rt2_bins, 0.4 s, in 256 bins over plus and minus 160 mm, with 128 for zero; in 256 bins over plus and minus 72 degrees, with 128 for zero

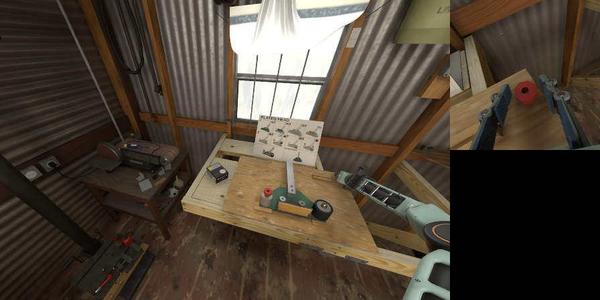R 893 -82 44, 82 -3 -57, -4 -100 0, 53. Base. Camera -5 181 688, 69 43 -58, 53 -85 0

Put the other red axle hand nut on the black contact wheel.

0 128 128 125 128 128 128 156 128 128 128
